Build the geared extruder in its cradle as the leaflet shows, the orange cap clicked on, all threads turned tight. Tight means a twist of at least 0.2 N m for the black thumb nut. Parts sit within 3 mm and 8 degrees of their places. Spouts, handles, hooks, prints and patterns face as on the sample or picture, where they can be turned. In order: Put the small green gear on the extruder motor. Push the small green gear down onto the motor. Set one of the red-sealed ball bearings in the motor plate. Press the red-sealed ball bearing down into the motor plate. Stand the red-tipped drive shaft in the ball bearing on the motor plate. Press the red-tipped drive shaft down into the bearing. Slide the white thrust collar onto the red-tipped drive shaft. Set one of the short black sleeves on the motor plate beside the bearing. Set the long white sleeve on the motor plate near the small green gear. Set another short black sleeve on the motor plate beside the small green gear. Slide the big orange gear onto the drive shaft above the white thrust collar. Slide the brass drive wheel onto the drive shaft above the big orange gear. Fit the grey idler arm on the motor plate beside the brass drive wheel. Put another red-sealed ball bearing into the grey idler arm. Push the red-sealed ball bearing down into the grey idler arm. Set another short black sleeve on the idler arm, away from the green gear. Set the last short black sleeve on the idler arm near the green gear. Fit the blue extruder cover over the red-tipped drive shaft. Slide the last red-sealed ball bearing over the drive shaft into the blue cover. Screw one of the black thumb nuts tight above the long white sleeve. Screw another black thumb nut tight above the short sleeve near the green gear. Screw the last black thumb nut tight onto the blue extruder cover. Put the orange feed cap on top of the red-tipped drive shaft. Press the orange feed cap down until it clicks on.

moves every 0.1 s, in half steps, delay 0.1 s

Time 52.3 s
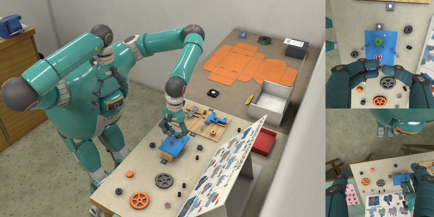C540 R452658460501600500562499579126t500425646i512574647m488574647e404616405 L512708457500600501585501448004t500512629i512491630m488491631e532632526

L499528502
L499528502
L499528502
L499528502
L499526502
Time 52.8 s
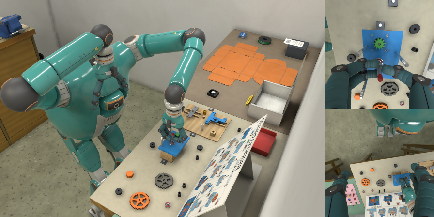C540 R452658460501600500562499579126t500425646i512574647m488574647e404616405 L511715458500600501585501448004t500512629i512491630m488491631e533635525

L499522502
L500516500
L500508500
L500502500
hold
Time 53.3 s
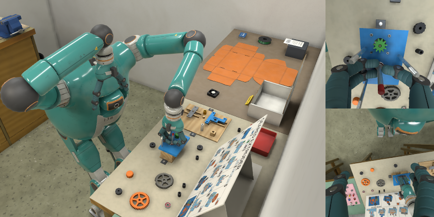C540 R452658460501600500562499579126t500425646i512574647m488574647e404616405 L511719458500600501585501448004t500512629i512491630m488491631e534637524

hold
Lt500498499m500501499
Lt500501500i500498500m500498500
Lt500505500i500494500m500494500
Lt500506500i500492500m500492500
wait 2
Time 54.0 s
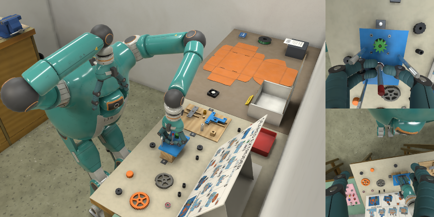C540 R452658460501600500562499579126t500425646i512574647m488574647e404616405 L511719458500600501585501448014t500517629i512485630m488485631e534637524

hold
hold
L500492500
L500478500
L500454500
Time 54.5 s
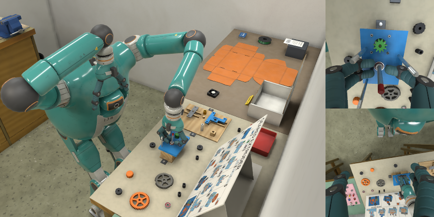C540 R452658459501600500562499579126t500425646i512574647m488574647e404616405 L511717458500600501585501448018t500518629i512483630m488483631e533636524

L500428500500498500500
L510420497500490500500
L523432493500480500500
L542460484500462500500
L564490476500442500500e495498494
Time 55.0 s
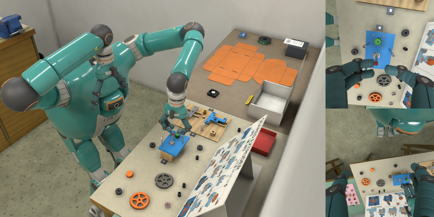C540 R452658460501600500562499579126t500425646i512574647m488574647e404616405 L516700456500600501593500462018t500518629i512483630m488483631e532629527

L576518473500432500500e498512486
L583536470498426499500e500522480
L575552474498432499500
L560570481498446499500
L539580485498464499500
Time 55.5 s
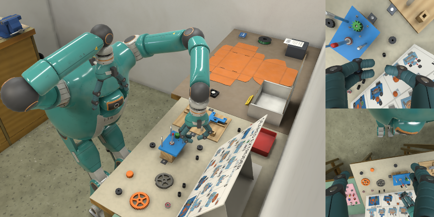C540 R452658460501600500562499579126t500425646i512574647m488574647e404616405 L535711449500600501598500522018t500518629i512483630m488483631e532636522

L519576492498482499500
L507560498
L502540501
L499522502
hold
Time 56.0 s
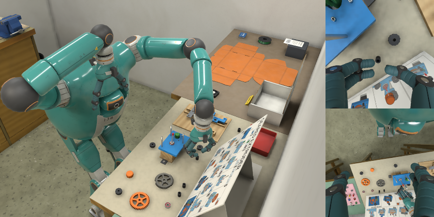C540 R452658460501600500562499579126t500425646i512574647m488574647e404616405 L538725449500600500595500530018t500518629i512483630m488483631e533644519

L500502500
hold
hold
L497508500
L497518500
L497528500
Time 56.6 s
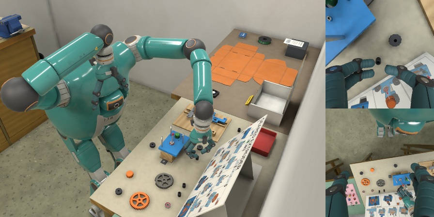C540 R452658460501600500562499579126t500425646i512574647m488574647e404616405 L538727449500600500596500530018t500518629i512483630m488483631e534645519

L497534500
L499528502
L500518500
L500508500
hold
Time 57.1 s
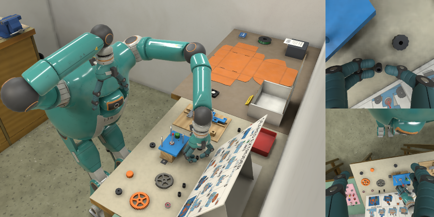C540 R452658460501600500562499579126t500425646i512574647m488574647e404616405 L537733449500600500596500530018t500518629i512483630m488483631e534648518

hold
Lt500495500i500504500m500504500
L500500503t500494500i500505500m500505500
Lm500505500
Lt500496500i500505500m500505500
Li500505500m500505500
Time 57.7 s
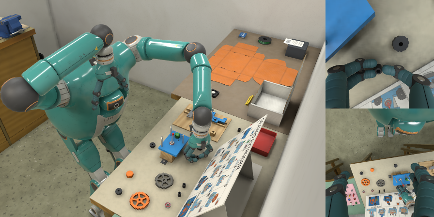C540 R452658460501600500562499579126t500425646i512574647m488574647e404616405 L537733449500600500596500530007t500512629i512488630m488488631e534648519

Lt500497500i500505500m500505500
Lt500502500i500505500m500500499
Li500505500m500499499
Lt500499499i500500499m500502499
Lt500497499i500500499m500503499
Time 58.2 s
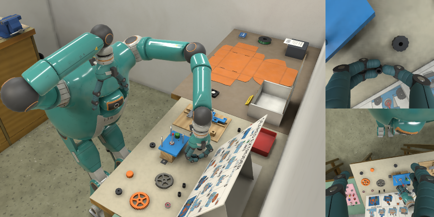C540 R452658460501600500562499579126t500425646i512574647m488574647e404616405 L537733449500600500596500530005t500513630i512493631m488489630e534648519

R501500498t500504500i500496500m500496500
R509504489t500512500i500488500m500488500 L500492500
R518510476 L500482500
R531518456t500510499i500490499m500490499 L500464500
R545524438t500507499i500490499m500490499 L500448500
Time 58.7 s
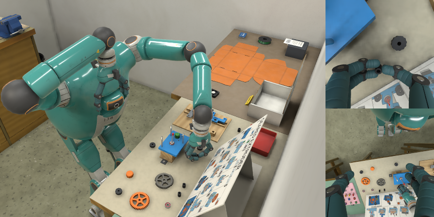C540 R456660454501600500562499579107t500437646i512561647m488561647e404619403 L537729449500600500596500530003t500512629i512492630m488490630e534646519

R553528427t500506500i500489500m500489500 L496428499500504500500
R556530424t500506500i500488500m500488500e507528485 L484418501500510500500
R557530423t500506500i500487498m500487498e511524489 L464416505501524498500
R557530423t500507500i500488494m500488494e514526488 L438424508503540500500
R556530424t500508500i500487488m500487488e517524491 L418440508502554501500
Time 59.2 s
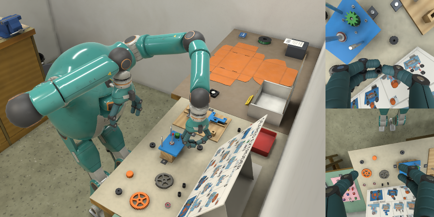C540 R471668434501600501562499579079t500447645i512543644m488543644e407627399 L530708450501600500599499512003t500512629i512492630m488490630e532634523

R556532424t500509499i500488486m500488486e522524491 L407456510502562501500
R556530424t500509496i500489490m500489490e526520495 L403464511500564500500
R556530424500500500500t500509492i500490495m500490495 L406472511500560500500
R556530424t500510488i500490498m500490498 L421490510502552501500
R556528424t500512488i500489500m500489500 L438502508502542501500
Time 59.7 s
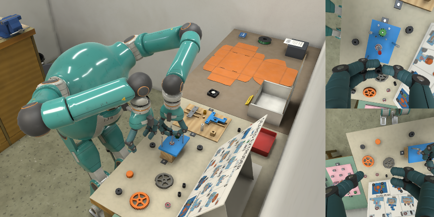C540 R486676413500600501562499579047t500461638i512525631m488525631e415633397 L506700452501600500591499458003t500512629i512492630m488490630e528628522

R550526435t500510492i500495500m500495500 L464516505502524501500e491498488
R540522448t500508496i500495500m500495500 L484520501502510501500
R528514463t500506499 L496512499
R517508478t500505500
R507504490t500508500 L500500500498500499500
